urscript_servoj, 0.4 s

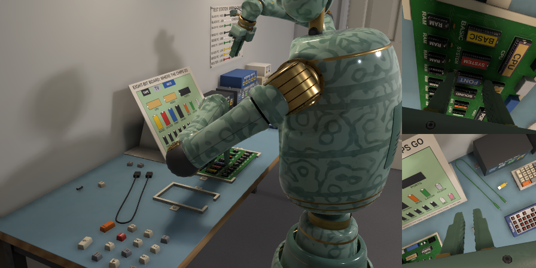R joints 150 68 -117 116 -122 107 -158, 489 -364 335, 40 -12 -91, -22 -97 4, 14. L joints 61 22 -74 116 91 -107 -152, 377 -5 30, 1 -28 -96, 100 -1 1, 41. Torso joints 263. Base. Camera -139 1121 574, 44 -83 -34, -89 -47 0
servoj([2.6253, 1.1837, -2.0399, 2.0168, -2.1276, 1.8737, -2.7565]) # right
rq_move(222) # right
servoj([1.0598, 0.3827, -1.2839, 2.0258, 1.5894, -1.8687, -2.6553]) # left
rq_move(160) # left
set_torso([0.263])
set_base([0.000, 0.000, 0.0000])

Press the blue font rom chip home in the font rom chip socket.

servoj([2.6232, 1.1833, -2.0407, 2.0175, -2.1287, 1.8721, -2.7550]) # right
servoj([1.0672, 0.3509, -1.2722, 2.0156, 1.6106, -1.9024, -2.6275]) # left
rq_move(253) # left
set_base([0.000, 0.000, -0.0001])
